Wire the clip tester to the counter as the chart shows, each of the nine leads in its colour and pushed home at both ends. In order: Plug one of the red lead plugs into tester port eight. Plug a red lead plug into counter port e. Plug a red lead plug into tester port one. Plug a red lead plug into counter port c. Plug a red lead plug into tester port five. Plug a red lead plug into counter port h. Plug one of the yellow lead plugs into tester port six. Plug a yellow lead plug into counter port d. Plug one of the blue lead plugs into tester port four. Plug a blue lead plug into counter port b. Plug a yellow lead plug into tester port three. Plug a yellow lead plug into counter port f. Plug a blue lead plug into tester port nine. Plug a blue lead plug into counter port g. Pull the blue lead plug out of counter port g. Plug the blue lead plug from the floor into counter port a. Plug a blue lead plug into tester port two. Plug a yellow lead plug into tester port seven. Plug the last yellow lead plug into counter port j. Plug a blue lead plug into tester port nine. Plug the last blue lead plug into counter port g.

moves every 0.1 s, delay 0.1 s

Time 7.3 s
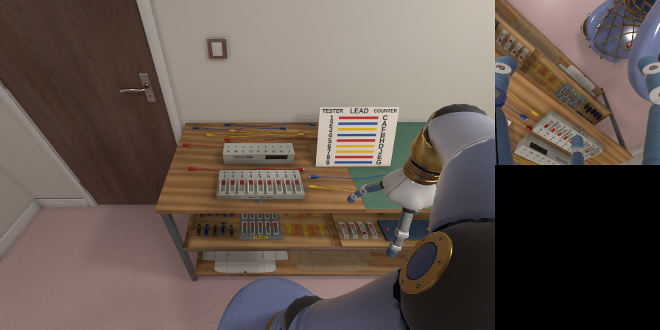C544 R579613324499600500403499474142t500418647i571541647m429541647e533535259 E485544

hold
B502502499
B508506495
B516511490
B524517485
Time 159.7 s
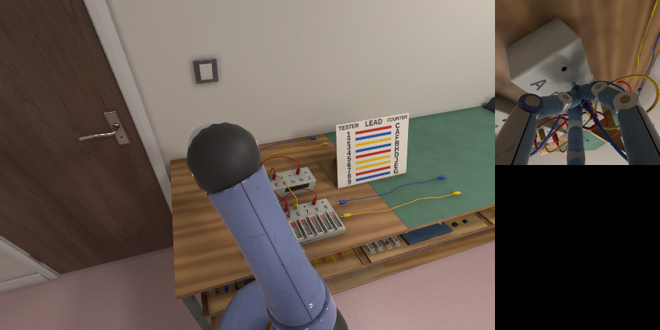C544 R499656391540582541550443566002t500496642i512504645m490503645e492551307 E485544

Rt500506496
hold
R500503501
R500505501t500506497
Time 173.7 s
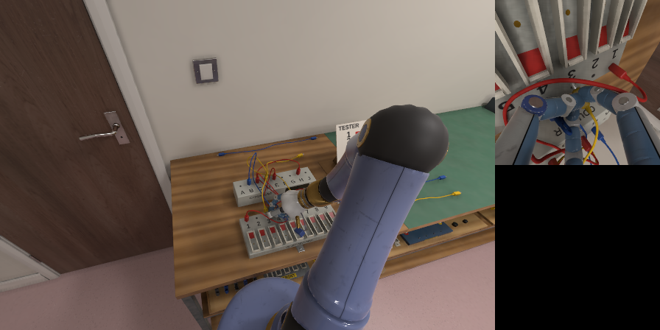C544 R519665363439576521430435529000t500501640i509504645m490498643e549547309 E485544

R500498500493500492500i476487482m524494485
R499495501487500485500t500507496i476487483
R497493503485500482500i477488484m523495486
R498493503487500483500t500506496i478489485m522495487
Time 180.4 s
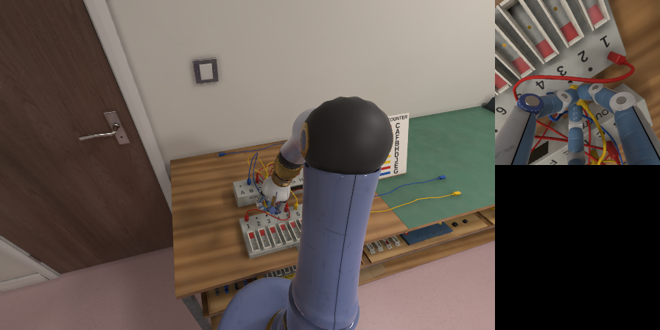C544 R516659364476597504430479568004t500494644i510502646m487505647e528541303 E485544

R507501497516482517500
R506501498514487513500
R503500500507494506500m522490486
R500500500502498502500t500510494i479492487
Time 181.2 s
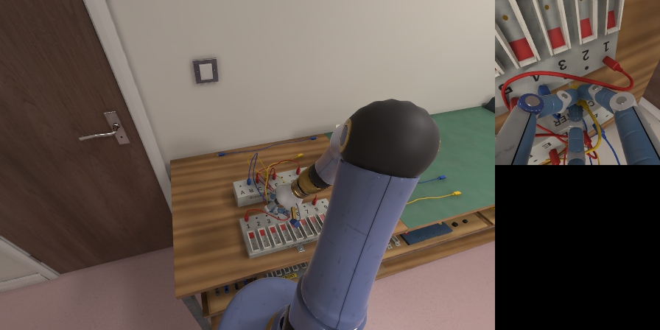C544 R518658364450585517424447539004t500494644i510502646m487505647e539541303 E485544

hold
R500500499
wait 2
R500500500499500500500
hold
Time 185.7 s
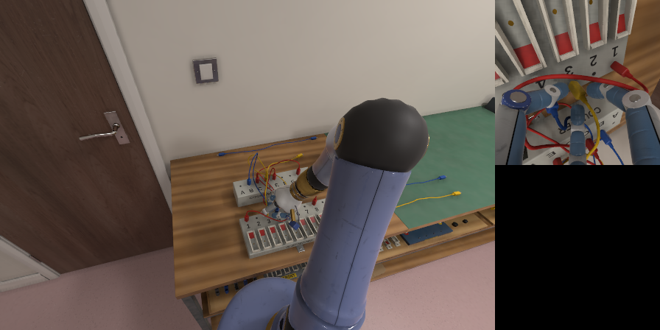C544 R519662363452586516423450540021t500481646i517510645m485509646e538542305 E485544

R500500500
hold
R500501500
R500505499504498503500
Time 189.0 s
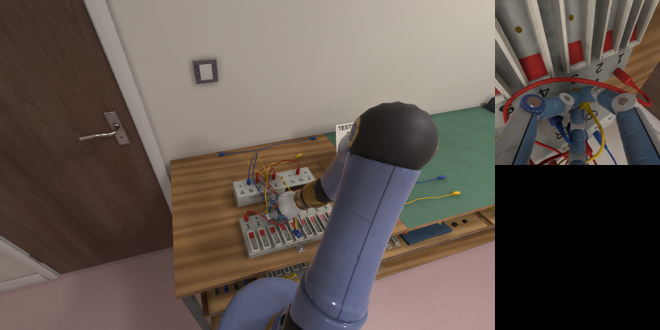C544 R518666363444579523426439529002t500498642i509505645m487507645e545546309 E485544

R498505501t500513491i474485479m528484480
R498502501t500506496i481489486m521488487
Rt500492502i496499497m507496497
R498502501t500483504i508506501m497503501
Rt500482505i509507502m495504502
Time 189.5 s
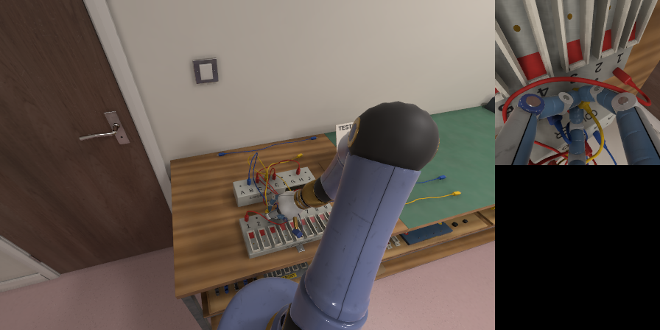C544 R518666363444580523426439529004t500496642i510504645m486506645e545545309 E485544

R499501500i509507502m495505501
R500498499i505503501m496504501
R502496499t500491503i501501500m499501500
R505492498t500491503
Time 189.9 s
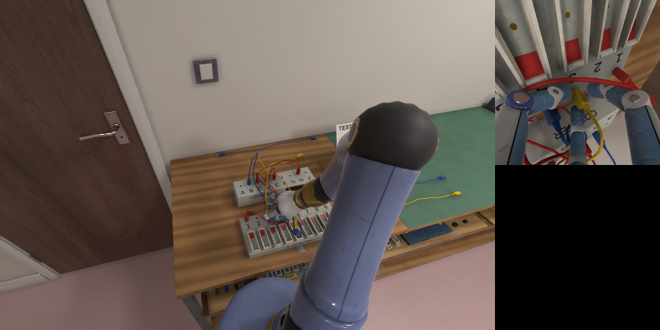C544 R518666363444580522426440529024t500483645i519511647m481511647e545545308 E485544

R506490497
R504493498t500499500
Rt500503499
hold
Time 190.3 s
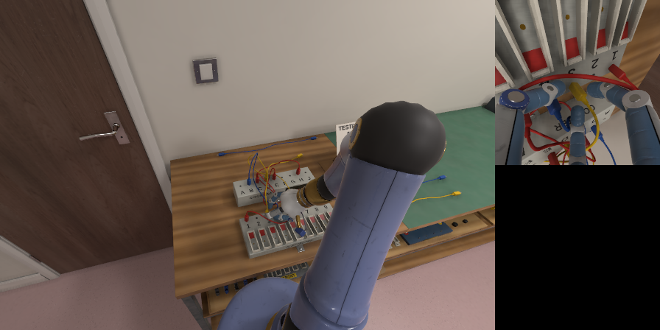C544 R520662362444580522426440529029t500475648i519511646m481511647e544543305 E485544

Rt500503499
R501498499
R506487497
R511475496
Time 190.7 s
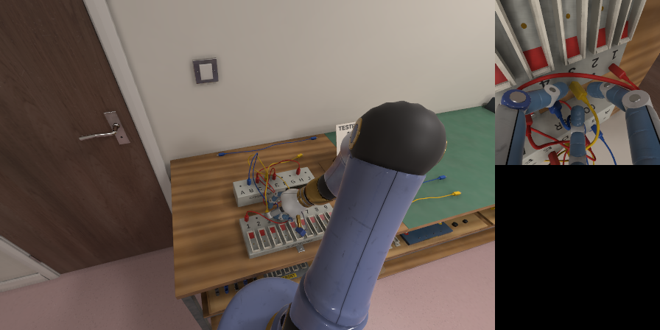C544 R520662362444580522426440529027t500479646i519511646m481511647e544543305 E485544

R513466496
R512460496
R509454497
R506451498
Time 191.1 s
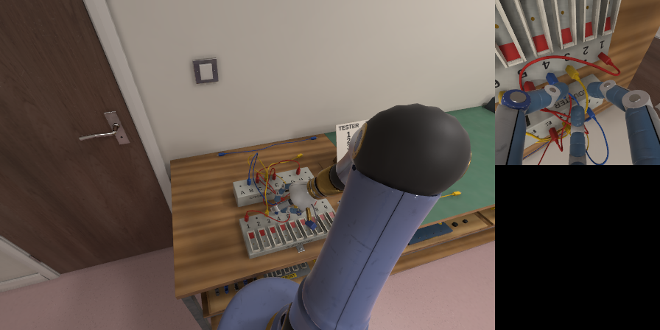C544 R525648360444580523426440529027t500479646i519511646m481511647e539538294 E485544

R504450499
R502450500
R500455501
R500463501
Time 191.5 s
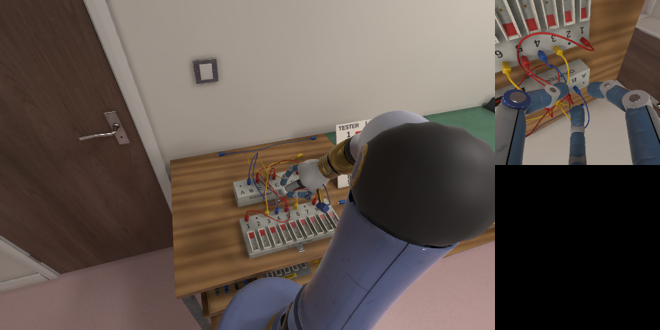C544 R527626359444580522425440529027t500479646i519511646m481511647e533535281 E485544

R500479501
R499493501
hold
hold
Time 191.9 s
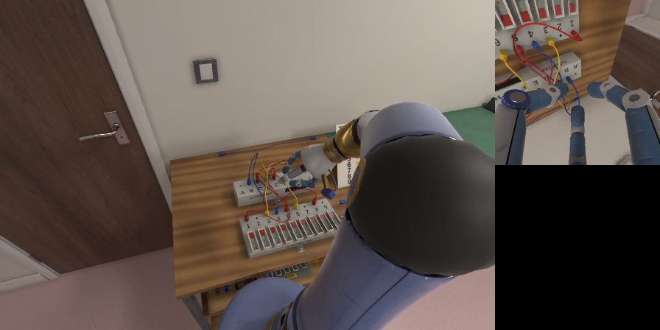C544 R527616359444580522425440529027t500479646i519511646m481511647e531534277 E485544

R500500500500501500500
B500494500
B501485500
B501475500
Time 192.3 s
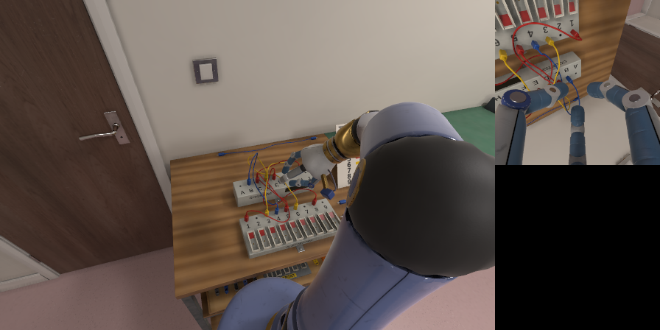C544 R527615359444580522426440529027t500479646i519511646m481511647e531534277 E485544

R501500501 B501466500
B501458500
B502452500
B502449500
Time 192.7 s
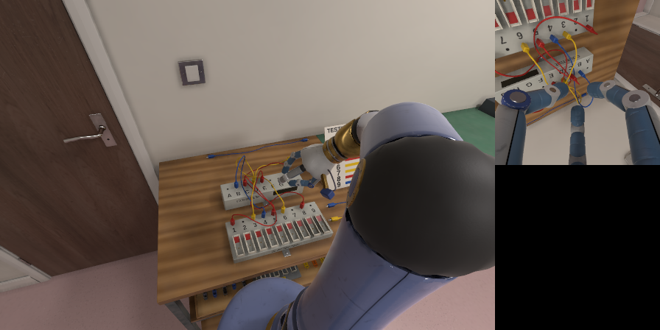C544 R527615359444580522426440529027t500479646i519511646m481511647e531534277 E485544

B502449499
B502450499
B502454500
B501460500
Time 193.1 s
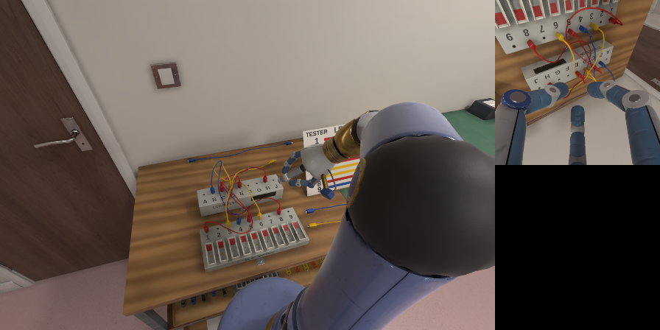C544 R527616359444580522426440529027t500479646i519511646m481511647e530534276 E485544

B501468500
B501478500
B500488500
hold
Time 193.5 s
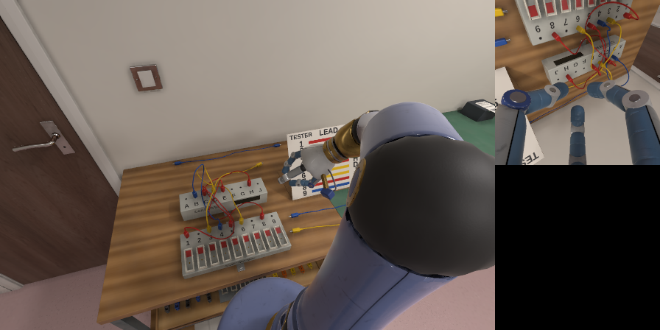C544 R527616359444580522426440529027t500479646i519511646m481511647e530534276 E485544

hold
hold
hold
hold
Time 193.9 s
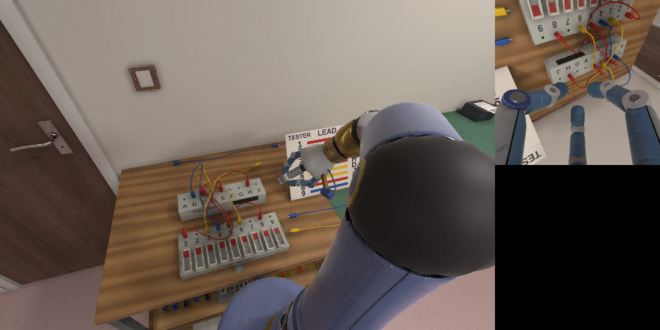C544 R527616359444580522426440529027t500479646i519511646m481511647e531534276 E485544

hold
hold
R493500516
R485501534500500499500
R479502546502498494500
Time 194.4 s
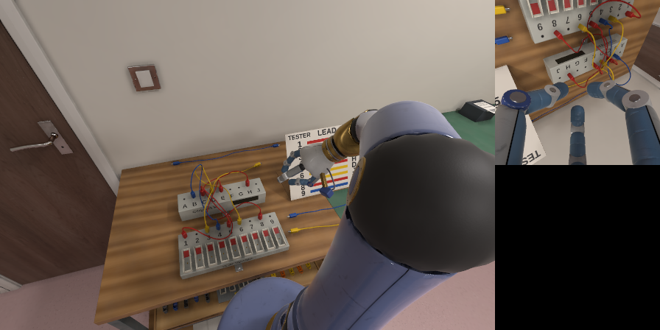C544 R526615362444580522426440529027t500479646i519511646m481511647e531535279 E485544

R477502551505496488500
R476501551507493483500
R476500550508492479500
R477500546509491477500
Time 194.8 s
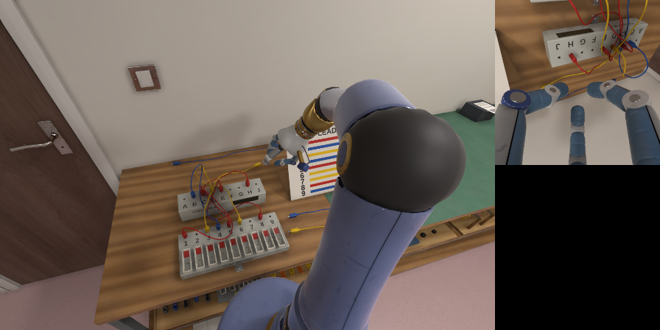C544 R517617383456587523415452521027t500479646i519511646m481511647e533537292 E485544

R478500543508490476500
R479502541507490475500
R480505539506490475500
R481509537505490475500
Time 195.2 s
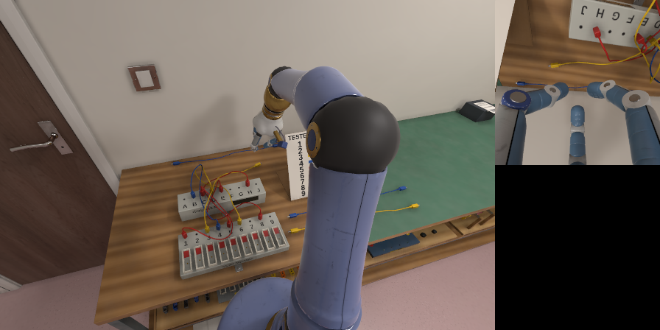C544 R508618402485595527401483504027t500479646i518511646m481511647e528542305 E485544

R482514534504490475500
R483520530503490474500
R486525526502490475500
R489531522501491476500
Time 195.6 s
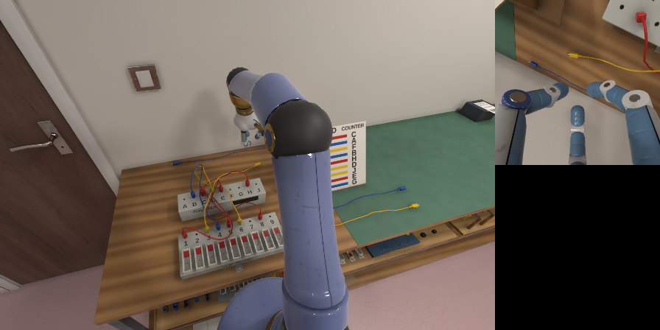C544 R501624416516594531403521489027t500479646i518511646m481511647e516551320 E485544

R491537517500491475500
R492543514499491475500
R495548512498492476500
R498550511497493478500
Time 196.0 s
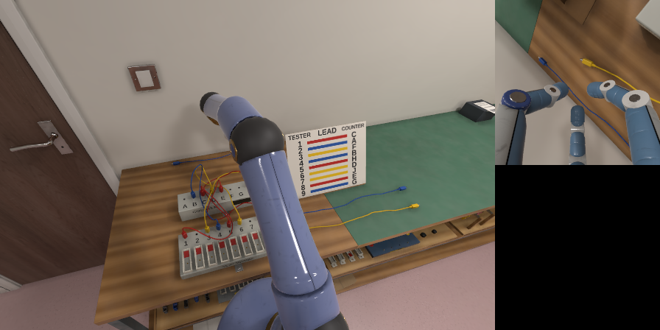C544 R498640424544583533419553475027t500479646i518511646m481511647e502566331 E485544

R501547510497494482500
R505540509499496488500
R509530507500498494500
R506517504500499497500
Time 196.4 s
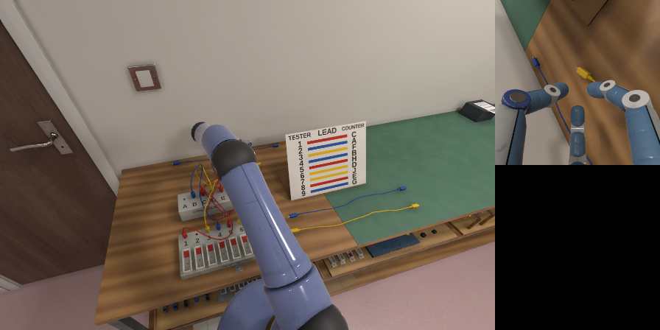C544 R499659428562571534437570467027t500479646i518511646m481511647e492584338 E485544

hold
R500500500
hold
hold
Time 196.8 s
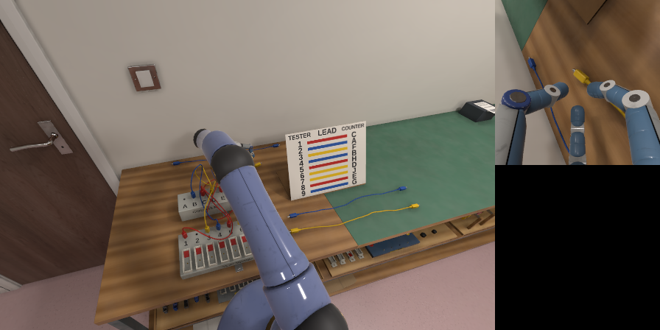C544 R500664430563569535439572466027t500479646i518511646m481511647e492587340 E485544

hold
R510507504500498500500
R519515507500496500500
R520519507500496501500
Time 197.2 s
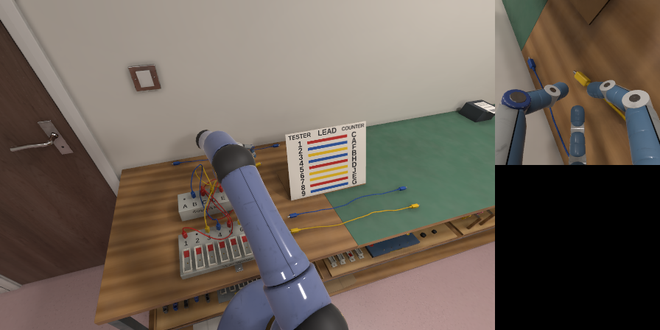C544 R503666431563569536440572465027t500479646i518511646m481511647e492587340 E485544

R514518506500496501500
R509515504
R506511502
R502506501
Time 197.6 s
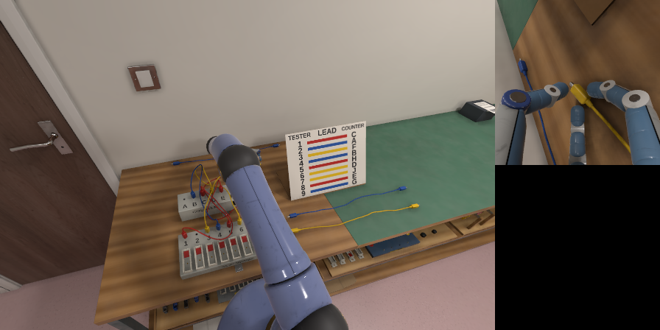C544 R509673433561570538441572463027t500479646i518511646m481511647e495589342 E485544

hold
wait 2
Rt500504501i496499501m504499501
hold
Rt500505500i496499500m504499500
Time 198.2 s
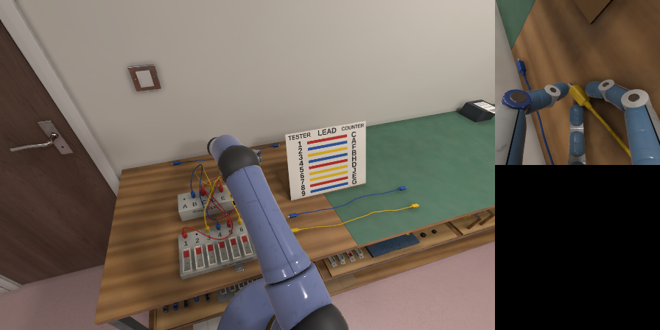C544 R509674434560570539441572463023t500480647i518509646m483509646e495590343 E485544

Rt500506499i495499500m505498500
Rt500506499i495499500m505498500
Rt500505500i498500500m502500500
Rt500502499i496499498m505499498
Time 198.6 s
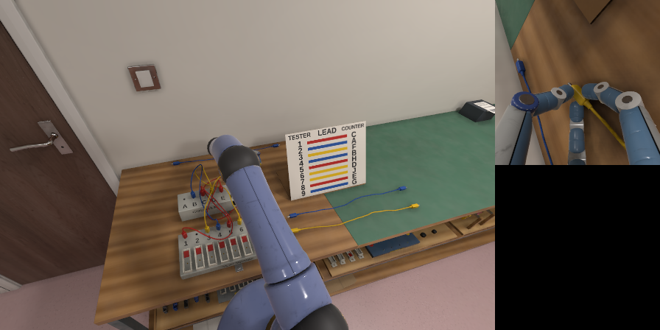C544 R509674434560570539441572463012t500487646i513507647m487506647e495590343 E485544

Rt500508495i487494492m514494492
Rt500514491i478489485m522489485
Rt500518487i471485478m529485477
Rt500515490i472487479m528487478
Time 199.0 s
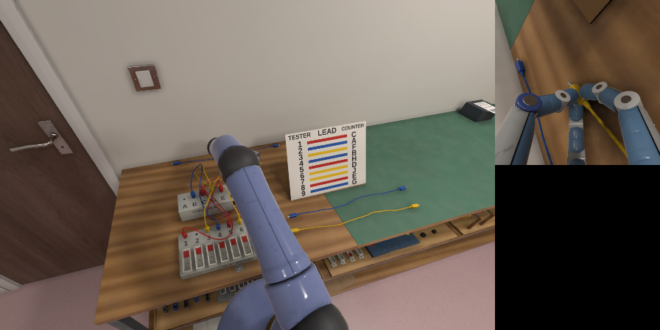C544 R509674433560570539441572463005t500494643i512504645m488504646e495590343 E485544

Rt500514491m528488479
Rt500513492
hold
hold
R500490500
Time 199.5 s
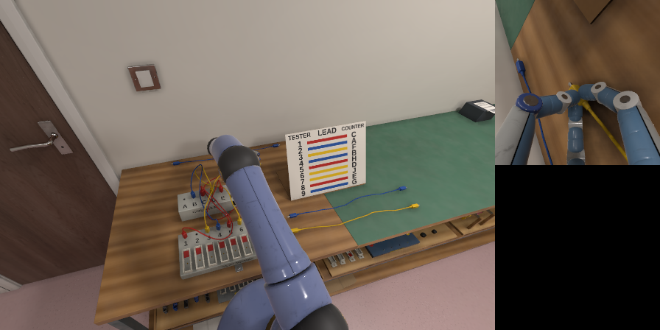C544 R509674434561570539441572463003t500495642i511503645m489503645e495590343 E485544

R500479500i472489479m529489479
R500466498501500501500
R499456497501501504500
R497446494501502507500
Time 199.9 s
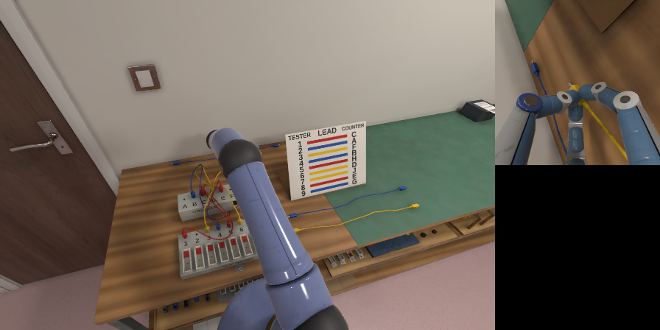C544 R509663433559570539440571463003t500495642i511504645m489503645e496584340 E485544

R497439492501504510500
R497437490502505513500
R495439488502506516500t500512493i471489479m529489478
R494445484502506518500
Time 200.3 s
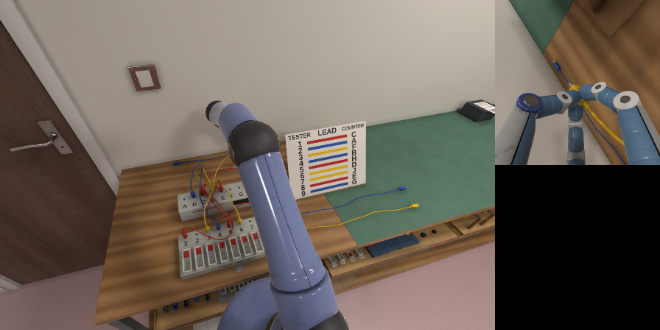C544 R507637429549578538427561469003t500495642i511504645m489503645e503568333 E485544

R492453480501507519500
R489463475501508519500
R486473470500508520500t500511493i470490478m530490478
R484484465499509522500
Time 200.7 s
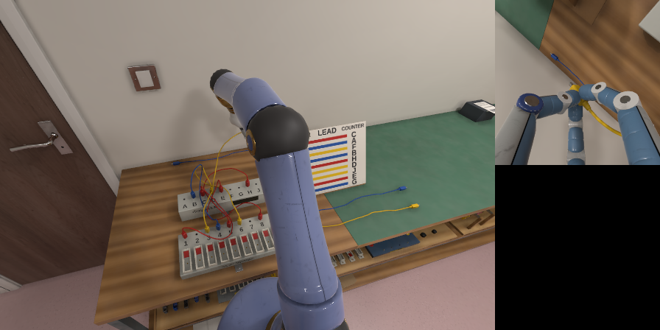C544 R502619419529588537410538479003t500495642i511504645m489504645e511554322 E485544

R483492464499510524500
R483499464498511525500
R484505464496511525500
R486512468495510525500
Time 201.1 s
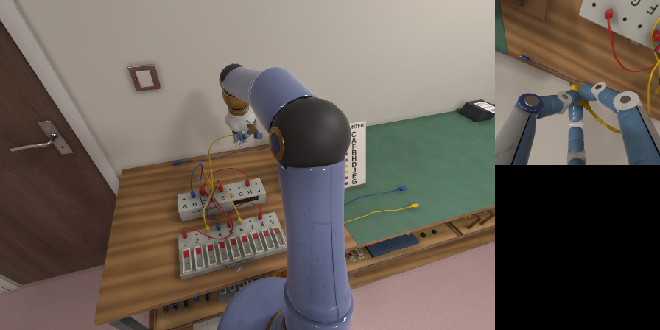C544 R494617404501594534400504493003t500495642i511504645m489504645e519544308 E485544

R487517471494510525500
R490523476493511525500t500510494m531490477
R493528481492510524500
R495533486491510524500
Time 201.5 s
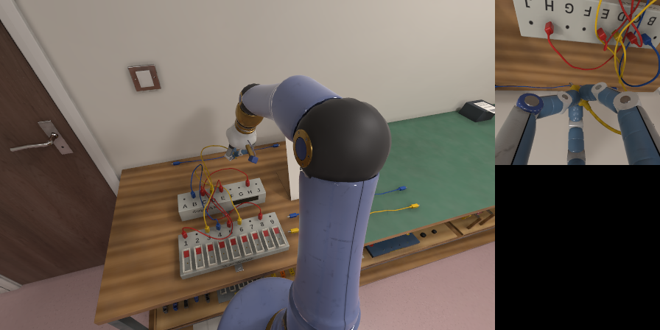C544 R487625392472592528406468510003t500495642i511504645m489504645e524540300 E485544

R497537488491510524500i469489477
R498539490492508521500
R498539492493506516500
R499535495496504509500
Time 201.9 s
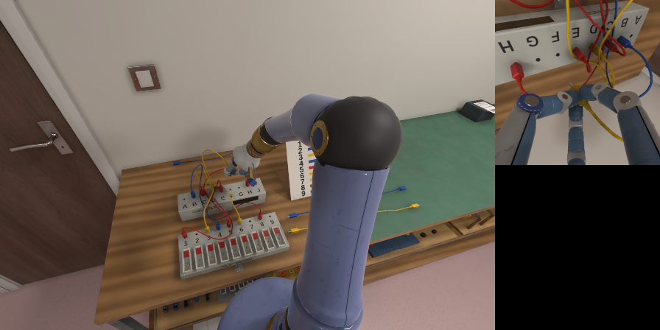C544 R485640387447582523422443526003t500495642i511504645m489504645e531542305 E485544

R500527498
R500515499500500501500t500509494i469490476m532490476
hold
hold
